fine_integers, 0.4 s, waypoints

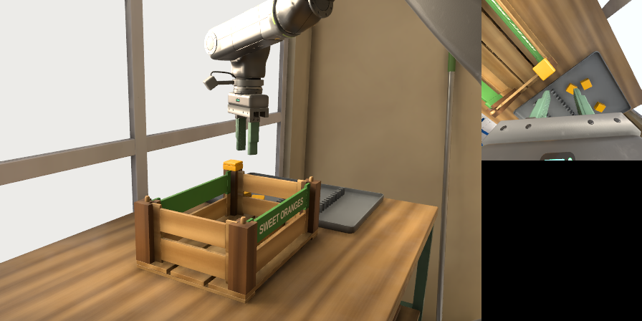R 758 119 154, 0 0 -100, 100 9 0, 46. Base. Camera -106 479 331, 91 -36 -22, -37 -93 2
75829,11942,15430,21220,23162,-24,4612,0,0,0

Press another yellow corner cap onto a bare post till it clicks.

78851,8022,10395,26260,17305,-95,4612,-13,18,0
